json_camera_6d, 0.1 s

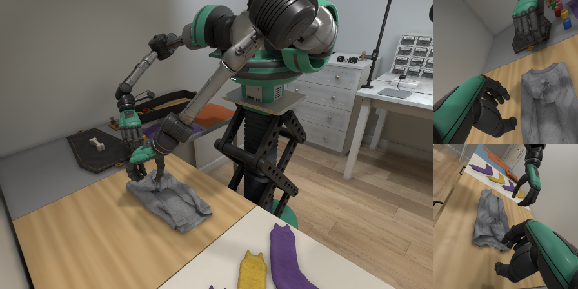R -296 1 960, 11 94 33, 36 28 -89, 36, tips 15 21 124, 21 72 126, 4 72 126, -13 73 122, -27 75 109. L -200 94 752, -6 85 52, 93 23 -27, 35, tips 15 -22 124, 21 -72 125, 4 -72 125, -13 -72 122, -27 -74 109. Base. Camera 1330, -5 -87 -50
{"right": {"position": [-0.296, 0.001, 0.960], "rotation": [0.926, -0.218, 0.307, 0.360, 0.276, -0.891], "gripper": 0.036, "thumb": [0.015, 0.021, 0.124], "index": [0.021, 0.072, 0.126], "middle": [0.004, 0.072, 0.126], "ring": [-0.013, 0.073, 0.122], "little": [-0.027, 0.075, 0.109]}, "left": {"position": [-0.200, 0.094, 0.752], "rotation": [0.352, -0.473, 0.808, 0.934, 0.229, -0.273], "gripper": 0.035, "thumb": [0.015, -0.022, 0.124], "index": [0.021, -0.072, 0.125], "middle": [0.004, -0.072, 0.125], "ring": [-0.013, -0.072, 0.122], "little": [-0.027, -0.074, 0.109]}, "base": [0.000, 0.000, 0.000]}

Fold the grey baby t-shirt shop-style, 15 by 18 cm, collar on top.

{"right": {"position": [-0.287, 0.008, 0.961], "rotation": [0.895, -0.253, 0.368, 0.431, 0.275, -0.859], "gripper": 0.036, "thumb": [0.015, 0.021, 0.124], "index": [0.021, 0.072, 0.126], "middle": [0.004, 0.072, 0.126], "ring": [-0.013, 0.073, 0.122], "little": [-0.027, 0.075, 0.109]}, "left": {"position": [-0.228, 0.090, 0.777], "rotation": [0.401, -0.463, 0.790, 0.916, 0.231, -0.329], "gripper": 0.035, "thumb": [0.015, -0.022, 0.124], "index": [0.021, -0.071, 0.125], "middle": [0.004, -0.072, 0.125], "ring": [-0.013, -0.073, 0.122], "little": [-0.027, -0.074, 0.109]}, "base": [0.000, 0.000, 0.000]}
